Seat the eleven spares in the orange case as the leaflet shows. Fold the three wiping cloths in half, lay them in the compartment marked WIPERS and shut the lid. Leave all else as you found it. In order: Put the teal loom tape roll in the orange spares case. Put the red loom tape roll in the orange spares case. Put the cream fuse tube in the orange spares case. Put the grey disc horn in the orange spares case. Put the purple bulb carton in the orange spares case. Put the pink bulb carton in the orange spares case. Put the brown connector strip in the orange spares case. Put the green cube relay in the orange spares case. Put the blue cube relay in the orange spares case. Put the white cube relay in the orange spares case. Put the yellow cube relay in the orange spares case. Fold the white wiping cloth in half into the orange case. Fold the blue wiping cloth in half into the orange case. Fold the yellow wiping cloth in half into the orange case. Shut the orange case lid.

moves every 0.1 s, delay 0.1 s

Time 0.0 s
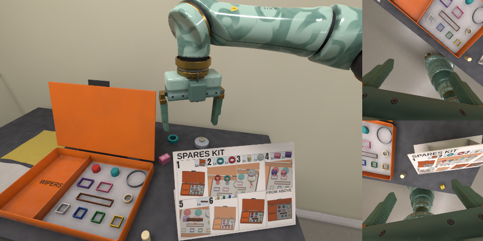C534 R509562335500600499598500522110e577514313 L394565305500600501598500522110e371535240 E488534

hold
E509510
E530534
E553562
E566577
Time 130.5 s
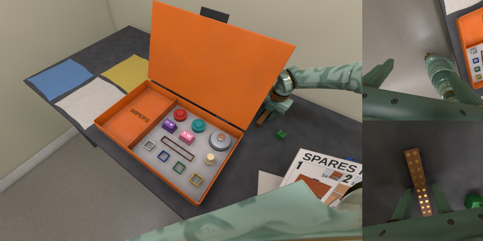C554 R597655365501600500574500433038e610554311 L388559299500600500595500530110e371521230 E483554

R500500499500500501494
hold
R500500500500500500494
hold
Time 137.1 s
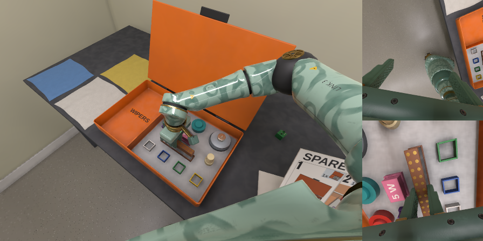C555 R499647326500600500441500420019e565562326 L388558299500600500595500530110e371521230 E483554

R499502499500501500500
R499503499
R500503499
R500503499
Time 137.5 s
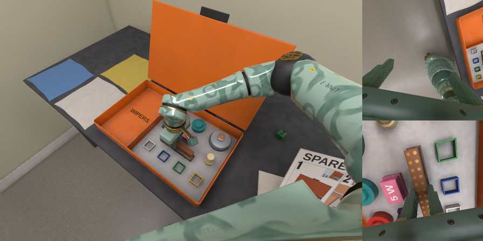C555 R499648326500600500440500420019e564563325 L388558299500600500595500530110e371521230 E483554

R500503499
R500504499
R499504499
R499503500
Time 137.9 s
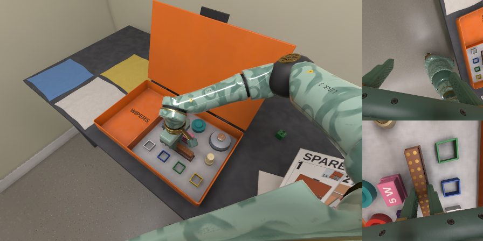C555 R499650326500600500440500420019e564564325 L388558299500600500595500530110e371521230 E483554

R500503500
R501503499
R501503499
R500504500
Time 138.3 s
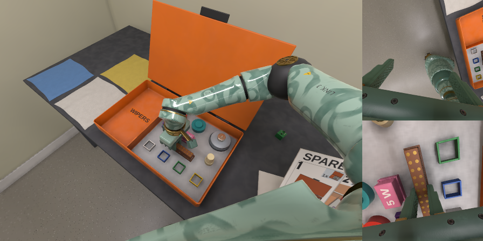C555 R498652326500600500440500420019e563565325 L388558299500600500595500530110e371521230 E483554

R500504500
R500503500
R500499500
hold
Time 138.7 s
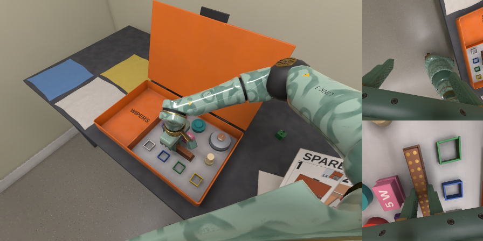C554 R498653326500600499440500420019e563566325 L388558299500600501595500530110e371521230 E483554

hold
hold
hold
hold
R501500499500500500513
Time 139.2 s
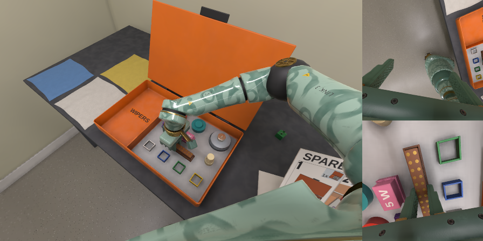C554 R498653326500600500440500420019e563565325 L388558299500600500595500530110e371521230 E483554

hold
hold
hold
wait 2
R500493500
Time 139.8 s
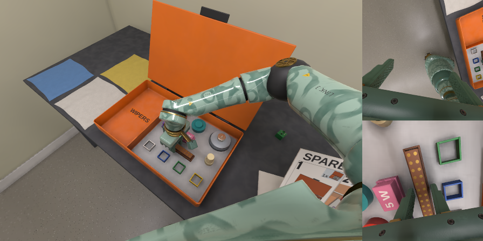C555 R499653326500600500440500420032e563565324 L388558299500600500595500530110e371521230 E483554

R500485500
R500477500
R501471499
R507464499500498500500
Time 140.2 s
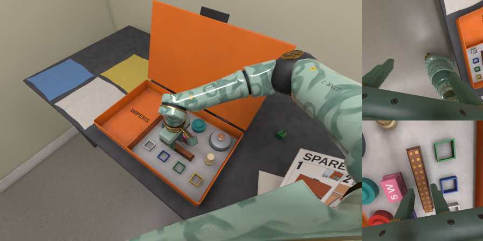C555 R498645326500600500440500420032e564562326 L388558299500600500595500530110e371521230 E483554

R515460498500496500500
R525464497500492500500
R533469496500489499500
R537472495499488499500
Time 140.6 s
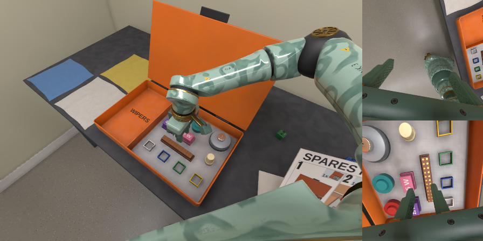C554 R507629325500600501447500415032e573551327 L388558299500600500595500530110e371521230 E483554

R538473495499488500503
R538473496500487500500
R538473496500487499500
R539475495499488499500
